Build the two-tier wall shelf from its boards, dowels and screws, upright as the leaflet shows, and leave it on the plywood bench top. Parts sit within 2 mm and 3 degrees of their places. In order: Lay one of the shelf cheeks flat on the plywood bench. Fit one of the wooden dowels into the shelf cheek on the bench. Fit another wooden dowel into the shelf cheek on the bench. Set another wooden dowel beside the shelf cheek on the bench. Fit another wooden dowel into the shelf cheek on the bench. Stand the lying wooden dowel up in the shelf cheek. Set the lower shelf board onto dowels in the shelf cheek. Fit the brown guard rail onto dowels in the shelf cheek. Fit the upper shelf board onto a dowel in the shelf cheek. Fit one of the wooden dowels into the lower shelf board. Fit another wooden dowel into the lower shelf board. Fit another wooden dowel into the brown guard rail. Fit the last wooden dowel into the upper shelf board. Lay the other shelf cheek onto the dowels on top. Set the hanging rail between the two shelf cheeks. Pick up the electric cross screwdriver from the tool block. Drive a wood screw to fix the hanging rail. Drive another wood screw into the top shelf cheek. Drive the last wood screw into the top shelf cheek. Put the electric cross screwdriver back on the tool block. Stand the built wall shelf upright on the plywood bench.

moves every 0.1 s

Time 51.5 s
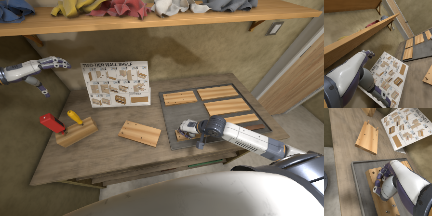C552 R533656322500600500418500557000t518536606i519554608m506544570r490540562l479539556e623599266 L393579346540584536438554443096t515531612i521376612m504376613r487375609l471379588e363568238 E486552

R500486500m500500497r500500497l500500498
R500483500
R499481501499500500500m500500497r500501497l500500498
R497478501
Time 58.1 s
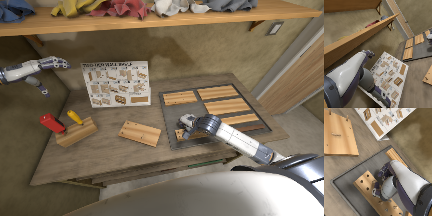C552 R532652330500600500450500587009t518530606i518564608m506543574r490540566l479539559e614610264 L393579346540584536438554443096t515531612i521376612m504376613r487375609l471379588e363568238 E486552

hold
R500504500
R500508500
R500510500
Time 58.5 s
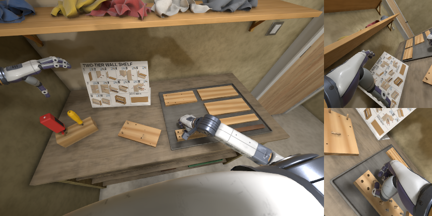C552 R532653330500600500450500587009t518530606i518564608m506543574r490540566l479539559e614611264 L393579346540584536438554443096t515531612i521376612m504376613r487375609l471379588e363568239 E486552

R500510500
R500510500
R500509501
R500505500
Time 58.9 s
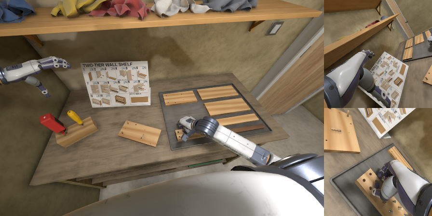C552 R532657330500600500450500586009t518530606i518564608m506543574r490540566l479539559e613612263 L393579346540584536438554443096t515531612i521376612m504376613r487375609l471379588e363568239 E486552

R500502500
hold
hold
Rt500505500i501495500
hold
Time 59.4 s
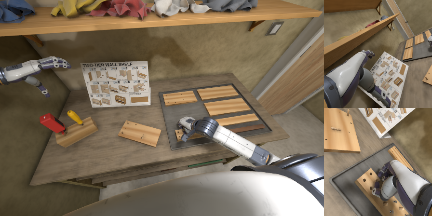C552 R532658330500600500450500587005t518532606i518562608m506543574r490540566l479539559e613612262 L393579346540584536438554443096t515531612i521376612m504376613r487375609l471379588e363568239 E486552

Ri500495500
Ri500495500
Rt500501500i500495500
Rt500497500i501495500
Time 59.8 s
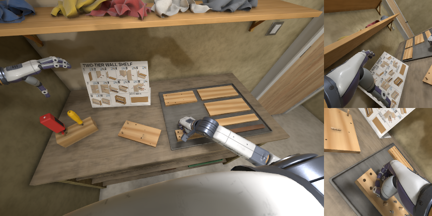C552 R532658330500600500450500587000t518535606i519556608m506543574r490540566l479539559e613612262 L393579346540584536438554443096t515531612i521376612m504376613r487375609l471379588e363568239 E486552

hold
Rt500501499i500499499r500500499
Rt500505498i500498498m500500497r500500497l500500497
Rl501500497
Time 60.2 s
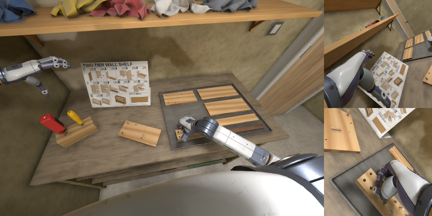C552 R532658330500600500450500587000t518535606i519554607m506543572r490540564l478539558e613612262 L393579346540584536438554443096t515531612i521376612m504376613r487375609l471379588e363568239 E486552

R500498500i500497498m500500497r500500497
R500495500i501496498m500500497r500500497l501501498
R500491500m500500497l500500498
R500489500m500500497r500500497l500500498
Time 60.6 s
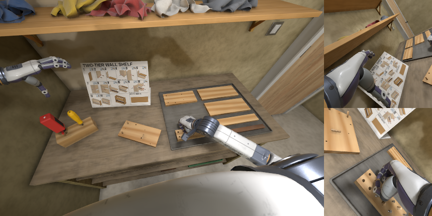C552 R532655330500600500450500587000t517535606i519554607m507543569r490540561l479540555e613611263 L393579346540584536438554443096t515531612i521376612m504376613r487375609l471379588e363568239 E486552

R500486500t500503499i500497499m500500497l500500498
R500483500
R499480500m500501498r500501498l500501498
R497478501500499500500
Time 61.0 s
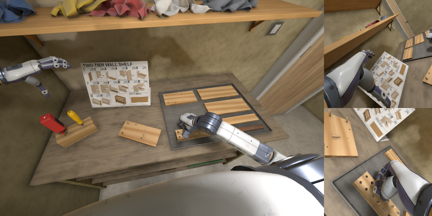C552 R531648330500600500450500587000t517535606i519554608m507544566r490540558l479540553e614610265 L393579346540584536438554443096t515531612i521376612m504376613r487375609l471379588e363568239 E486552

R486483505499496501500
R469491510497490502500t501504499i501496498m500500499r500502499l500501500
R457500514496487502500
R452505516496486502500
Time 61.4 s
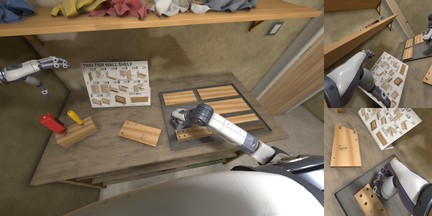C552 R518645334498600496438502579000t518535606i519554608m507544565r490542557l478541552e606614275 L393579346540584536438554443096t515531612i521376612m504376613r487375609l471379588e363568239 E486552

R451507515497486502500
R451506513498486503500
R451506511499487503500
R451506510501488502500
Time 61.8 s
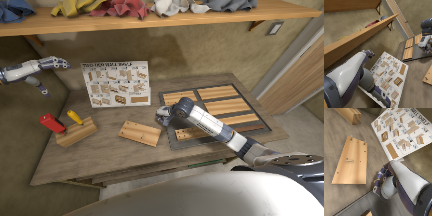C552 R498648339496600492424502565000t518535606i519554608m507544565r490542557l478541552e590619287 L393579346540584536438554443096t515531612i521376612m504376613r487375609l471379588e363568239 E486552

R450506509503490501500
R450506507505491501500
R451505505506493501500
R451505504506494501500
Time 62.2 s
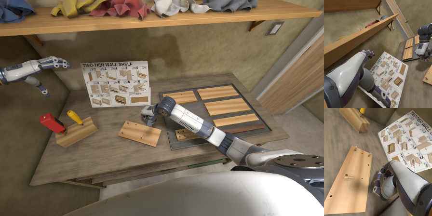C552 R477650342496600498417498555000t518535606i519554608m507544565r490542557l478541552e573622294 L393580346540584536438554443096t515531612i521376612m504376613r487375609l471379588e363568239 E486552

R455505503505496501500
R460505503505496501500
R468506502504497501500
R476507502503498501500
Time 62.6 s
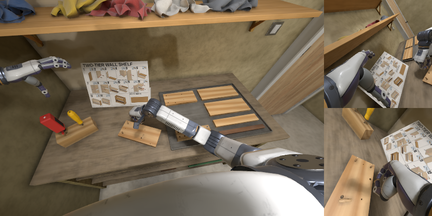C552 R463652343496600504414494551000t518535606i519554608m507544565r490542557l478541552e560623297 L393580346540584536438554443096t515531612i521376612m504376613r487375609l471379588e363568238 E486552

R485510501
R493513501
R498513500
hold
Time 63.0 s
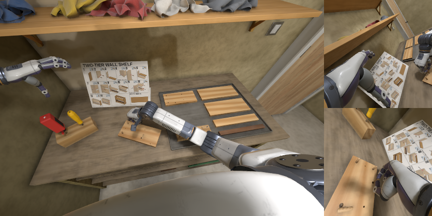C552 R459658343495600505414493550000t518535606i519554608m507544565r490542557l478541552e556623296 L393579346540584536438554443096t515531612i521376612m504376613r487375609l471379588e363568239 E486552

hold
R500500500
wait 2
R500503500497499502500
R501506501494499503500
